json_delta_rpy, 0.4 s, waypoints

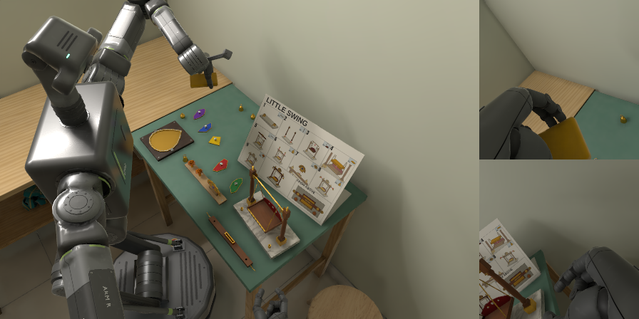R 422 -341 149, 11 94 -31, 99 -11 2, 15, tips 15 26 124, 15 68 125, 7 44 74, -10 40 66, -22 39 60. L 329 378 327, 18 15 -97, 1 -99 -15, 54, tips 15 -11 125, 24 -79 125, 7 -80 125, -10 -43 56, -22 -42 51. Base. Camera 297 -648 1110, 9 63 -77, 99 -13 0

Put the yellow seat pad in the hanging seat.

{"right": {"position": {"x": 0.3, "y": -1.4, "z": -0.5}, "thumb": {"thumb_x": -0.1, "thumb_y": 0.2, "thumb_z": 0.0}, "index": {"index_x": -0.3, "index_y": 0.3, "index_z": -0.2}, "middle": {"middle_x": 0.0, "middle_y": 0.1, "middle_z": 0.2}, "ring": {"ring_x": -0.1, "ring_y": -0.1, "ring_z": -0.1}, "little": {"little_x": 0.2, "little_y": 0.0, "little_z": 0.1}}, "left": {"position": {"x": -15.3, "y": -149.9, "z": 18.3}, "rotation": {"roll": 5.6, "pitch": 0.3, "yaw": -18.8}, "grip": 0.41, "thumb": {"thumb_x": 0.8, "thumb_y": -12.3, "thumb_z": -0.9}, "index": {"index_x": -0.6, "index_y": 7.0, "index_z": -0.7}, "middle": {"middle_x": -0.2, "middle_y": 5.7, "middle_z": -0.9}, "ring": {"ring_x": -0.1, "ring_y": -0.2, "ring_z": -0.2}, "little": {"little_x": 0.4, "little_y": 0.0, "little_z": 0.1}}, "base": {"forward": 0.0, "left": -0.1, "turn_left": 0.0}}
